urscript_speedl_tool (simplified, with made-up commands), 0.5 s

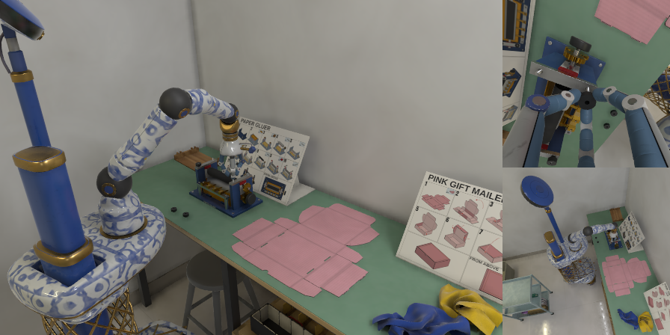R -116 745 1528, -2 100 0, -80 -2 -60, 19, tips 0 -17 146, 16 9 146, -15 9 146. Base. Camera 915, -2 43 90, 100 6 0

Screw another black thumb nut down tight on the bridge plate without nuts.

speedl(in_tool([0.004, 0.002, 0.005, 0.03, 0.04, 0.00]), a=5)
rq_move(247)
set_thumb([0.000, 0.000, 0.000])
set_index([0.002, 0.001, 0.001])
set_middle([-0.002, 0.002, 0.001])
set_base([0.000, 0.000, 0.000])
